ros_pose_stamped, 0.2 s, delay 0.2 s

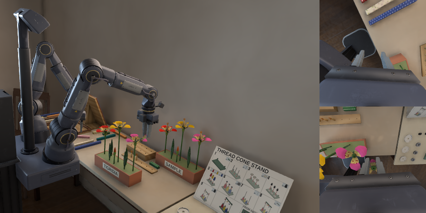R 415 -407 320, 0 -1 -100, 5 -100 1, 19. L 302 118 182, -1 0 -100, 86 -50 -1, 50. Base. Camera -552 -1445 925, 68 67 -30, 72 -69 8
right_pose: {position: {x: 0.4147, y: -0.4066, z: 0.3200}, orientation: {x: 1.000, y: 0.026, z: 0.001, w: 0.003}}
right_gripper: {position: 0.0189}
left_pose: {position: {x: 0.3019, y: 0.1183, z: 0.1823}, orientation: {x: -0.867, y: -0.499, z: 0.001, w: 0.003}}
left_gripper: {position: 0.0501}
base: {forward: 0.0000, left: 0.0000, turn_left: 0.000}

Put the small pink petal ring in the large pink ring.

right_pose: {position: {x: 0.4364, y: -0.3366, z: 0.3150}, orientation: {x: 1.000, y: 0.026, z: -0.001, w: 0.002}}
right_gripper: {position: 0.0152}
base: {forward: 0.0001, left: -0.0001, turn_left: 0.000}
